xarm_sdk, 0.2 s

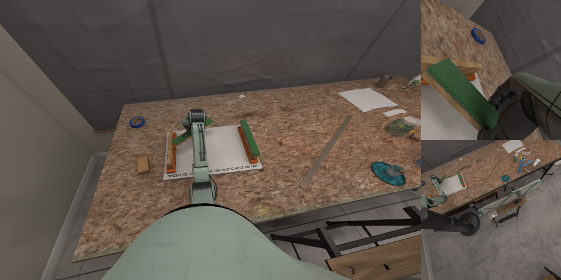R 751 12 931, 15 -22 -96, 83 56 1, 37, tips 20 25 149, 27 80 151, 5 82 150, -16 82 145. Base. Head -8 50. Camera 106 -11 1604, 63 -9 -77, -14 -99 0
arm.set_servo_cartesian([750.9, 12.5, 931.3, 179.7, 15.5, 123.7])
arm.set_gripper_position(275)
arm.move_thumb(19.9, 24.9, 148.8)
arm.move_index(27.3, 80.5, 150.9)
arm.move_middle(5.1, 82.1, 149.9)
arm.move_ring(-16.4, 82.4, 144.9)
base.move(0.0, 0.0, 0.0)
head.move(-8.3, 50.1)

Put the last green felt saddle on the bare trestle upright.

arm.set_servo_cartesian([739.7, 36.9, 934.1, 180.0, 15.1, 132.8])
arm.set_gripper_position(165)
arm.move_thumb(20.6, 41.6, 145.7)
arm.move_index(27.0, 67.6, 147.8)
arm.move_middle(5.3, 77.2, 148.9)
arm.move_ring(-16.3, 81.8, 145.2)
head.move(-8.3, 50.0)
